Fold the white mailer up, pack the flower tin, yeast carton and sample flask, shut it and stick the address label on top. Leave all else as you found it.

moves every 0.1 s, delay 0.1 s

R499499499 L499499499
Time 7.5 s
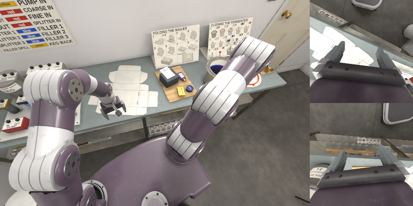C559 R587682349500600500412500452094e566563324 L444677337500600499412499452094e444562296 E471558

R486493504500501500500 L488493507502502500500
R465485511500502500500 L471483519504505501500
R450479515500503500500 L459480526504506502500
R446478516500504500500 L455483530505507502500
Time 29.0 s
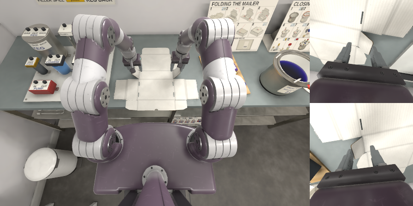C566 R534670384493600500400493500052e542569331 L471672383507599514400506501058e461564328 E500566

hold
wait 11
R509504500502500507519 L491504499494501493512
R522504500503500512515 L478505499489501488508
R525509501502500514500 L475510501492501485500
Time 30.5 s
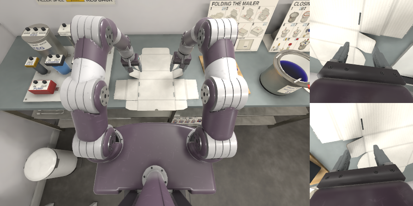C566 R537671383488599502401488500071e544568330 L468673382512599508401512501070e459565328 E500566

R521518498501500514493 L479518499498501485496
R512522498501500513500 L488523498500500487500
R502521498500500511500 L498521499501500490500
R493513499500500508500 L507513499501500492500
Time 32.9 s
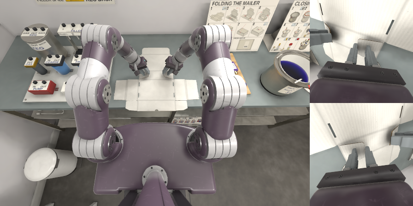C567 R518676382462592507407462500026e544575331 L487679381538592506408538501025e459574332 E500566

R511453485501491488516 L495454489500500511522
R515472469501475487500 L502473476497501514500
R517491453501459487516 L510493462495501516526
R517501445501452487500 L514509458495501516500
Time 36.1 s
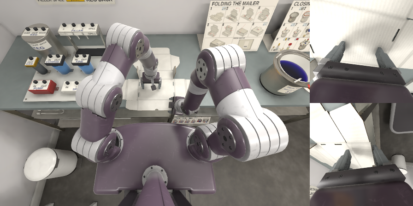C566 R524685329476588540489539408067e539566303 L495687360499600500400499501093e480570327 E500566

R500485507501500499500e500485495 Le502509503
R500483508499500498500e498482497 Le503509502
R499483510497499496500e497480495 Le503508501
R498483513493498493500
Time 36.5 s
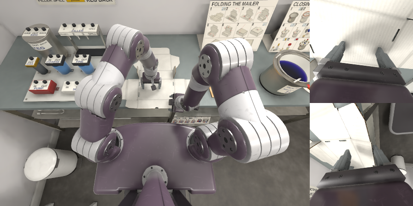C566 R524680330479590538491537407067e539560302 L495688360499600500400499501093e480571327 E500566

R498485515490499491500
R498489515491499493500
R498494514493500495500
R499496513494500496500
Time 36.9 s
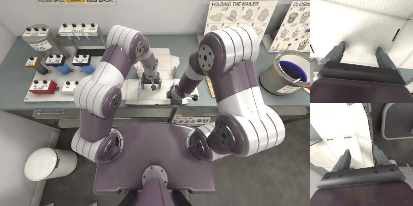C566 R524675334489597524498523403067e537553302 L495688360499600500400499501093e480571327 E500566

R499495513494500497500
R500496513494500497500
R502497514496500496500
R502499514496500497500
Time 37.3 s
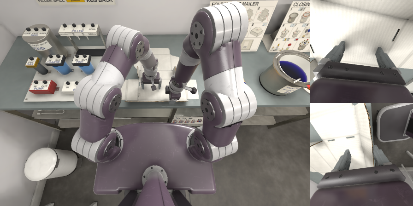C566 R524673337495599513499513401067e533550313 L495688360499600500400499501093e480571326 E500566

R501499513496500499500e500502508
R501498515495500499500
R500496513495500500500
R502497515497500499500
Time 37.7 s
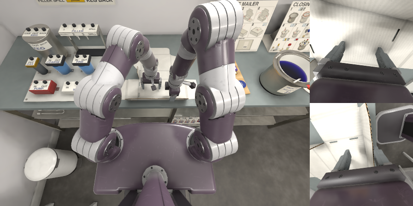C566 R524673342498600506500506400066e532550317 L495688360499600500400499501093e480571326 E500566

R505502520498500499500
R507505526
R507509527
R506513525501500499500
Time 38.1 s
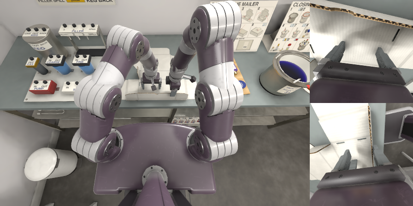C566 R526674350499600503500503400067e534553321 L495688360499600500400499501093e480571327 E500566

R504517521
R502518517
R502515512
R502515509
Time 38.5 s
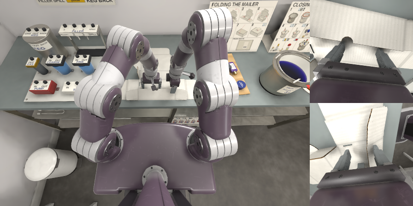C566 R527679357499600501500501400068e535560327 L495688360499600501400499501093e481571327 E500566

R502514508
hold
hold
R502511506
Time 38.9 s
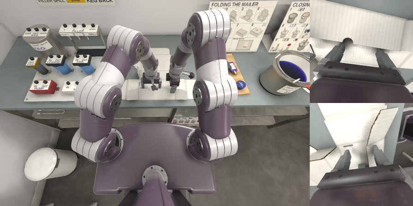C566 R527680358499600500500500400067e535561329 L495688361500600501400499501093e481571327 E500566

hold
hold
hold
hold
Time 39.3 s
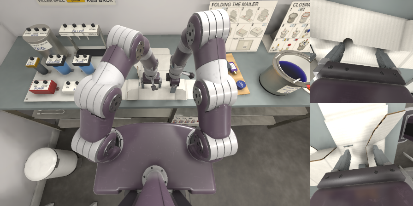C566 R527680358499600501500501400067e535562329 L495688360499600501400499501093e481571327 E500566

hold
hold
hold
hold
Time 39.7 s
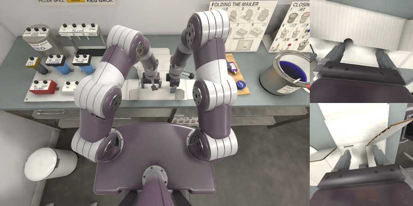C566 R527681358499600501500501400067e535562329 L495688360499600501400499501093e481571327 E500566

hold
hold
hold
hold
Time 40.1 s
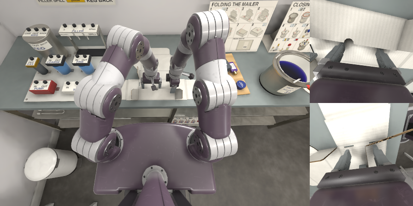C566 R527682358499600502499502400067e535562329 L495688360499600500400499501093e481571327 E500566

R499492485501499500500
R497482466500499499500 L498508498500500501493
R495484455498499499500 L497488497
R495489455498499500460 L494465495500501500492
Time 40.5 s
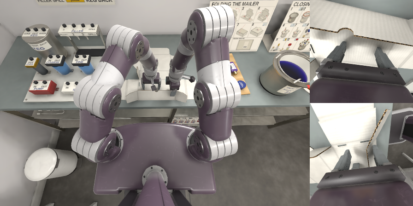C566 R526677348500600502500502400066e533557323 L494687359499600500400499501086e480571325 E500566

R496494470499500500460 L490453492500505499500
R498497487499500500460 L485458486499511499496
R500499497499500500474 L478473482498522499500
L472486478497533499496
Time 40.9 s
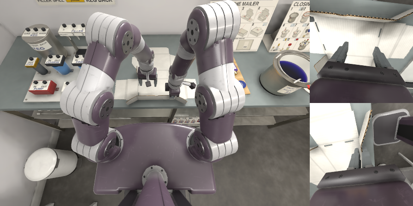C566 R525675338500600500501500400003e532552317 L490670355501600500401501514075e475558318 E500566

L469492475496538498500
L468493473496539498496
L468495472496539499500
L469495471497539499500
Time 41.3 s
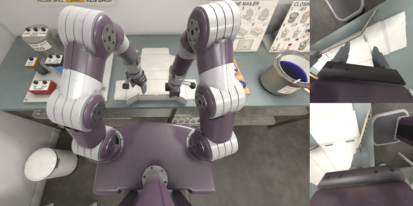C566 R525675338500600500501500400003e532552317 L476667344502600493424506565067e466551312 E500566

L470496467498539499500
L472498463498539498500
L476501461499538497500
L479507462500535497500
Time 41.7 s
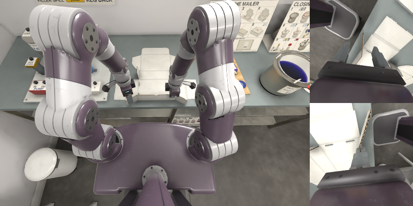C566 R525675338500600500501500400003e532552317 L464666329501599490473510596067e459546305 E500566

L486523475500522499500
L494535490
L499525497500502501500
L500519497498501501500
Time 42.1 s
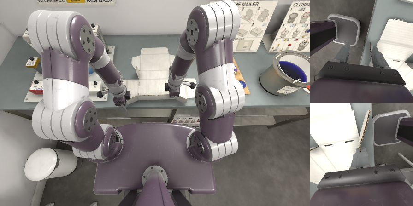C566 R525674339501600502502502400003e532552319 L459673323501600492500508600066e457549307 E500566

R501501503499500501500 L501501503500500500500
R501501504498500500500
R500500501
hold
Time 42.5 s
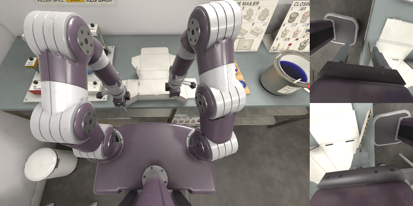C566 R525674338500600502502502400003e532551316 L459673322501600495500505600067e456548304 E500566

hold
hold
L500499499499500500497
L500499499499500500497
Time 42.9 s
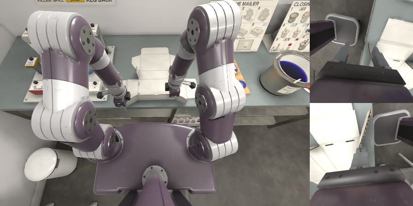C566 R525674338500600502502502400003e532551317 L459673322501600493500507600067e457549306 E500566

L495498497499500501500
L486497492498499501500
L485501485498498501500
L493509477
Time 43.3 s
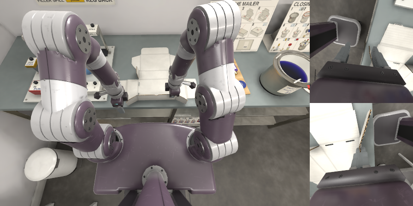C566 R525674338500600501502501400003e532551317 L455673319501600491499509600064e455548305 E500566

L504511479499500501503
L515508492498500501500
L516505506
L507501521
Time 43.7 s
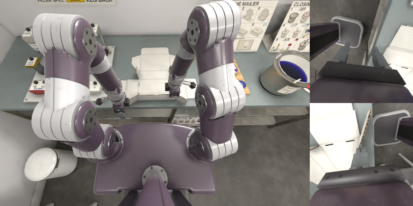C566 R525674338500600501502501400003e532551317 L458677314499599488498512599067e456551307 E500566

L501500530
L500500534502500499500
L504500533
L511500529503500500500
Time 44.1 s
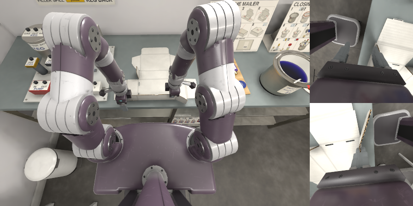C566 R525674338500600501501501400003e532551317 L459677327500599489498511599067e457553312 E500566

L519500524504500500500
L525501519505501500500
L528501513505501500500
L531501505505500500500
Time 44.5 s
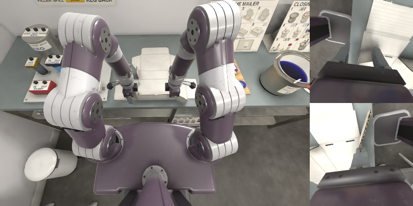C566 R525674338500600501501501400003e532551316 L468678337499600494499506600067e462555315 E500566

L531500499504500499500
L530499495
L522499495
L510500497
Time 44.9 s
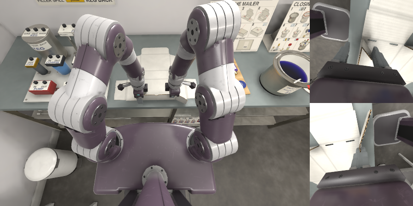C566 R525674338500600501502501400003e531551317 L481678337499600499499501600067e471556313 E500566

hold
hold
L500499499500500500460
L500499498500500500460
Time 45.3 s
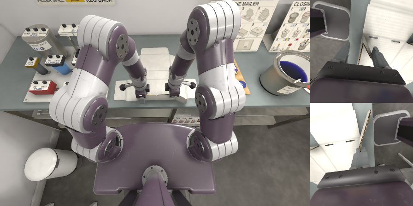C566 R525674338500600501502501400003e531551317 L482679337499600499499501600067e472556313 E500566

L500499498500500500460
L499500498500500500469
hold
hold
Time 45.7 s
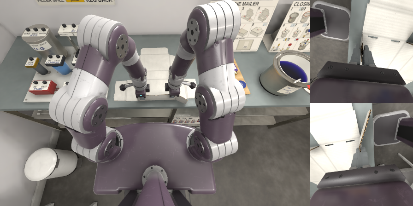C566 R525674338500600501502501400003e531551317 L482678337499600499498501600013e472556312 E500566

hold
hold
R500499500500501500540
R500499500500501500540
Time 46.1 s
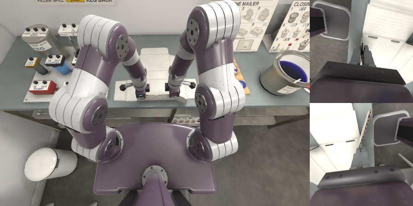C566 R525675338501600501502501400004e531551317 L482678337499600499498501600012e472556312 E500566

R501499499501500500540
R500500499501500500524
R500500499
hold
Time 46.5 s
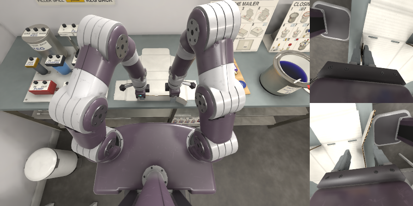C566 R525675338501600502501502400067e531551317 L482678337499600499499501600012e472556312 E500566

R505490497498500500500
R513475494494500500500
R520471486493500500500
R524480476494500500500
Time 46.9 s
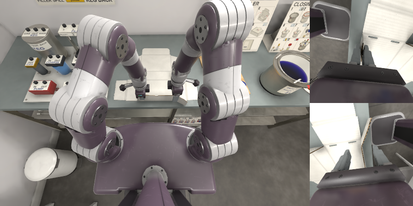C566 R529668336500600496501496400067e535548313 L482678337500600499499501600012e472556312 E500566

R527490469496500500500
R528496463497500499500
R527501462497500499500
R524506467
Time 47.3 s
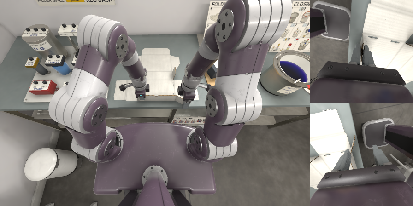C566 R540664323500600491501491400067e542542306 L482678337500600499499501600012e472556313 E500566

R517516477
R508528488
R503527505
R502513523
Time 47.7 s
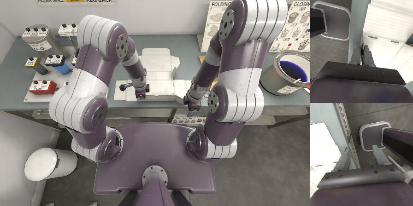C566 R547673315501599489501489401067e547546312 L482678337500600499499501600012e472556313 E500566

R501502533
R498499535501500500500 L500499499
R493500532503500500500
R488500529503500500500
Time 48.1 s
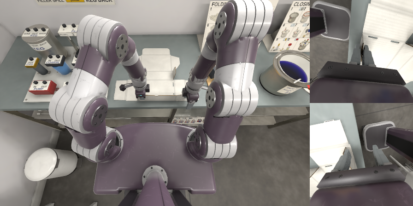C566 R546675329501600490502490401066e547551318 L482678337499600499498501600012e472556312 E500566

R481500524503500500500
R475500519505500500500
R471501512505500500500
R470501504505500500500
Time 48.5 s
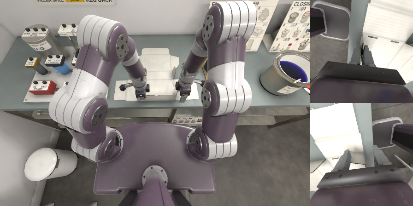C566 R537676339501600495501495400066e541553320 L482678337499600499498501600012e472556312 E500566

R470500498504500501500
R471499494
R478499494
R490500496
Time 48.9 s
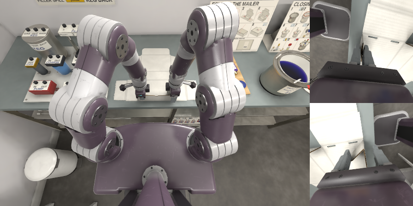C566 R525676339501600500501500400067e532553318 L482678337499600499499501600012e472556312 E500566

R498500498
hold
R500499499500499500460
R500499499500499500460
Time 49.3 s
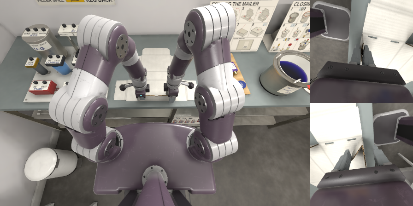C566 R523676338500600499501499400064e530553318 L482678337499600499499501600012e472556312 E500566

R500499499500500500460
R500499499501500500473
R500499500501500500500
hold
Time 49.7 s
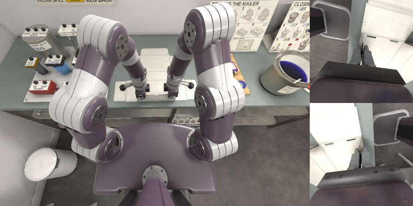C566 R523676338501600500501500400010e530553318 L482678337500600499498501600012e472556312 E500566

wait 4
R499498498
hold
hold
L500500499500501500540
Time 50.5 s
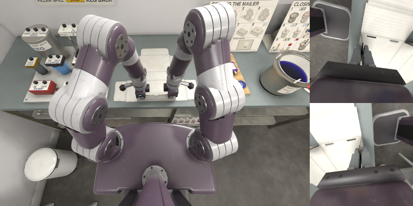C566 R523676338501600500501500400010e530553317 L482678337500600499498501600012e472556312 E500566

R499499499 L500500499500501500540
L500500500500501500533
hold
L500499499
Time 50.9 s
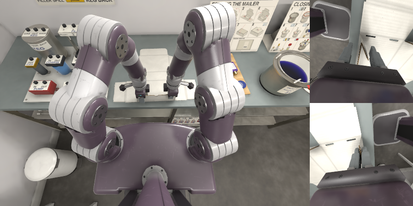C566 R523676338501600500502500400010e530553317 L482679337500600499499501600052e472556313 E500566

hold
L500498499
L501483503500499500500
L502465508500497500507
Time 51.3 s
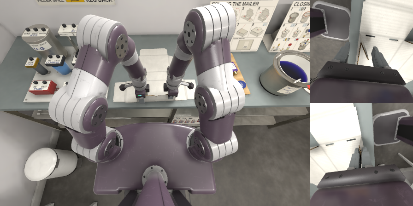C566 R523676338501600500502500400010e530553317 L482677337500600498499502600066e472556312 E500566

L505470512500482501500
L508488514500464501507
L510500516500454501500
L511504518500452501506
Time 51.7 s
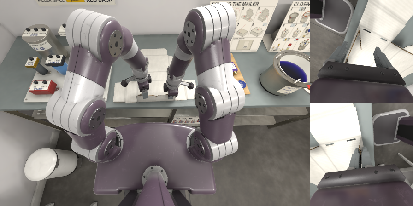C566 R523676338500600500502500400010e530553317 L485668343499600499462501592080e471551309 E500566

L512504518501452501500
L512504517501452501507
L511505516501452500500
L510507515501453500500
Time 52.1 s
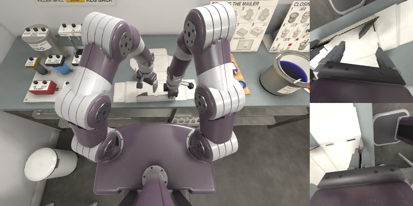C566 R523676338500600500502500400010e530553317 L490671351498600498409499542093e474555314 E500566

L509515511501466500500
L508526507501481500500
L506532503501492500500
R500499499499500500540 L504534500
